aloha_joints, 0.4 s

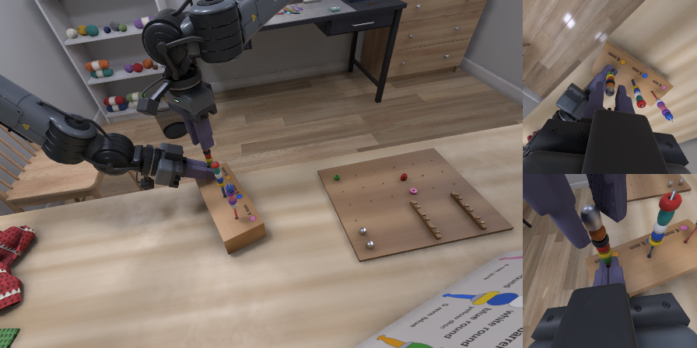R joints 2 34 -74 78 -14 14 1, 158 -7 73, 7 85 -52, 100 -7 0, 5. L joints -9 12 -51 104 -56 -88 -132, 158 -4 168, 0 0 -100, 87 50 -1, 23. Torso joints 786. Base. Camera 648 17 512, -70 14 -70, 29 95 -10
[-0.150, 0.214, -0.893, 1.818, -0.971, -1.545, -2.307, 0.24, 0.031, 0.585, -1.290, 1.367, -0.238, 0.236, 0.016, 0.05, 0.786, 0.000, 0.000, 0.000]

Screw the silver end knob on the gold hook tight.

[-0.166, 0.270, -0.966, 1.862, -0.572, -1.539, -1.742, 0.24, 0.030, 0.585, -1.290, 1.367, -0.240, 0.232, 0.017, 0.01, 0.786, 0.000, 0.000, 0.000]
